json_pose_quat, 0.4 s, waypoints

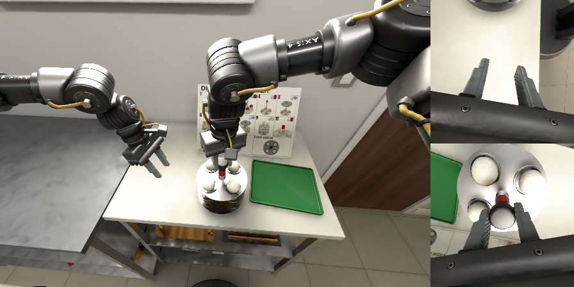R 451 16 186, 0 0 -100, -45 89 0, 34. L 446 211 143, -8 -34 -94, -97 24 0, 38. Base. Camera 132 8 583, 71 7 -70, 9 -100 0
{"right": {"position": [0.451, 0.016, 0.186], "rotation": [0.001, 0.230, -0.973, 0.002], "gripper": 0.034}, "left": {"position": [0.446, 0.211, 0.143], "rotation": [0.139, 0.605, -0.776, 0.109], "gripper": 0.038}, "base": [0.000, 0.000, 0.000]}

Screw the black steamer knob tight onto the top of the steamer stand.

{"right": {"position": [0.451, 0.016, 0.188], "gripper": 0.047}}
